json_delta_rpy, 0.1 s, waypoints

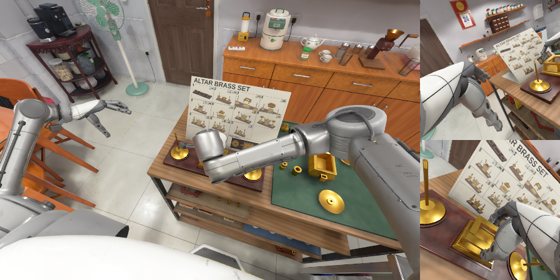R 503 126 86, 1 -1 -100, 100 -1 2, 68, tips 12 8 134, 25 93 135, 7 93 135, -11 46 60. L 467 524 177, 25 -38 -89, -88 30 -38, 104, tips 9 10 133, 25 -112 135, 6 -113 135, -11 -113 131. Base. Camera 128 26 651, 60 19 -78, 30 -95 0

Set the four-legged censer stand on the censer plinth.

{"right": {"position": {"x": 0.0, "y": 0.6, "z": -2.1}, "grip": 0.52, "thumb": {"thumb_x": 1.0, "thumb_y": 25.0, "thumb_z": -2.9}, "index": {"index_x": -0.9, "index_y": -12.1, "index_z": -0.4}, "middle": {"middle_x": 0.3, "middle_y": -11.5, "middle_z": -2.0}, "ring": {"ring_x": 0.1, "ring_y": -0.6, "ring_z": -0.1}}, "left": {"position": {"x": -0.3, "y": 0.4, "z": -0.2}, "rotation": {"roll": 0.2, "pitch": 0.2, "yaw": 0.1}}, "base": {"forward": -0.1, "left": 0.4, "turn_left": 0.0}}
